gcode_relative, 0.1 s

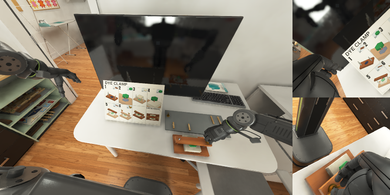R 385 -302 128, 8 -21 -98, -34 91 -22, 12, tips 13 27 105, 18 51 105, 3 52 105, -11 52 102, -23 54 92. L 403 401 382, 0 0 -100, -100 0 0, 81, tips 13 10 103, 18 -89 104, 3 -90 105, -11 -90 102, -24 -88 86. Base. Camera 132 14 664, 69 12 -72, 17 -99 0

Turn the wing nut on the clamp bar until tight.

T1 G91 G1 X1.7 Y-1.3 Z-0.9 A0.3 B0.1 C12.9 S11.9
